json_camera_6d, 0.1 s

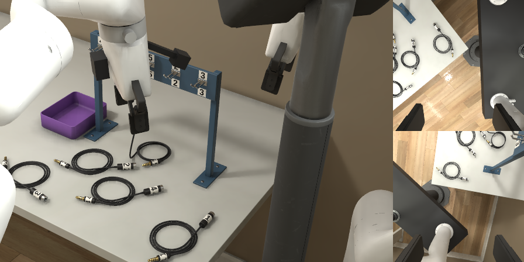R 150 -104 1209, -20 80 57, 36 -49 80, 89. L -111 -34 1127, 4 82 57, 34 53 -78, 88. Camera 1009, 6 -83 -56
{"right": {"position": [0.150, -0.104, 1.209], "rotation": [-0.914, -0.360, 0.188, 0.356, -0.488, 0.797], "gripper": 0.089}, "left": {"position": [-0.111, -0.034, 1.127], "rotation": [0.940, -0.221, 0.259, 0.338, 0.527, -0.779], "gripper": 0.088}}

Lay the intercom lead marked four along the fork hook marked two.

{"right": {"position": [0.150, -0.104, 1.209], "rotation": [-0.914, -0.360, 0.188, 0.356, -0.488, 0.797], "gripper": 0.089}, "left": {"position": [-0.114, -0.032, 1.142], "rotation": [0.935, -0.262, 0.240, 0.346, 0.520, -0.781], "gripper": 0.048}}
